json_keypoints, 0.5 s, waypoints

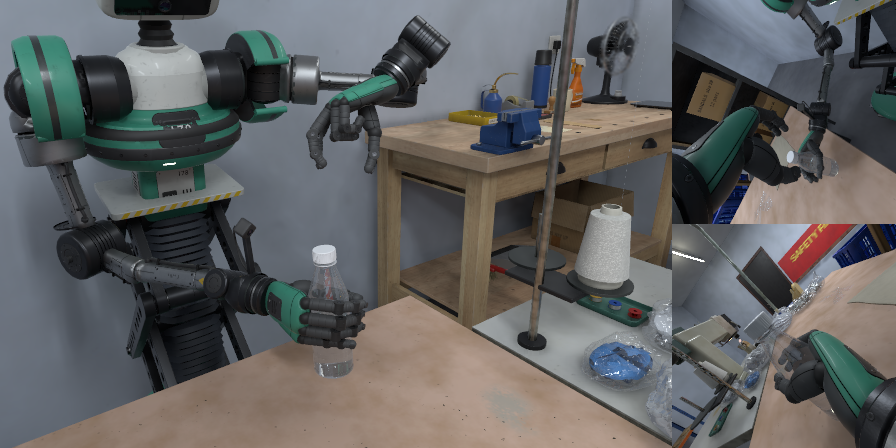R 570 92 108, 46 88 -10, 89 -45 10, 12, tips 17 36 120, 20 66 123, 4 61 122, -12 68 122, -28 93 108. L 478 141 294, 22 -28 -93, 40 90 -18, 60, tips 15 -9 125, 23 -84 126, 6 -84 125, -10 -40 66, -21 -39 59. Camera 1102 -283 474, -79 51 -35, 55 83 -3
{"right": {"points": [514.8, -13.8, 120.3, 555.8, 99.3, 106.7, 584.2, 84.8, 110.0], "thumb": [16.9, 36.2, 120.3], "index": [20.5, 65.6, 123.2], "middle": [4.1, 60.9, 121.8], "ring": [-12.3, 67.9, 121.7], "little": [-28.0, 92.7, 108.0]}, "left": {"points": [451.1, 175.2, 406.0, 493.7, 177.1, 287.0, 461.8, 105.5, 301.1], "thumb": [14.9, -9.5, 124.7], "index": [23.4, -83.9, 125.7], "middle": [6.1, -84.3, 125.2], "ring": [-9.8, -39.9, 65.6], "little": [-21.0, -39.1, 59.2]}}

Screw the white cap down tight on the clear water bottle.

{"right": {"points": [515.0, -13.8, 115.8, 561.3, 96.6, 102.7, 579.0, 87.6, 104.8], "thumb": [19.9, 57.0, 112.4], "index": [20.5, 54.6, 121.2], "middle": [4.1, 61.2, 121.6], "ring": [-12.3, 67.2, 121.7], "little": [-28.0, 95.0, 106.9]}, "left": {"points": [451.5, 175.1, 406.1, 493.9, 177.1, 287.0, 462.0, 105.3, 301.2], "thumb": [14.8, -9.6, 124.7], "index": [23.4, -84.1, 125.8], "middle": [5.8, -84.2, 125.3], "ring": [-9.9, -39.9, 65.6], "little": [-20.7, -39.2, 59.2]}}
